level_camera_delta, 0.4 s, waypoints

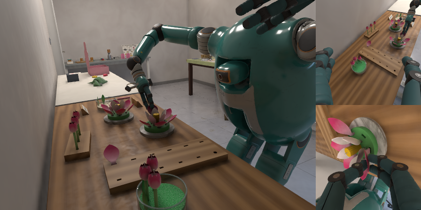R -46 293 892, 32 77 -55, -20 63 75, 0, tips 0 -7 146, 12 7 147, -12 7 147. L 176 -16 392, -76 50 42, 55 13 83, 126, tips 0 75 145, 12 -74 147, -12 -74 147. Base. Camera 1159, -2 31 95, 100 6 0

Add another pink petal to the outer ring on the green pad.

R500510500t500505498i500495498m500495498 L500500500500500500500 B500500500
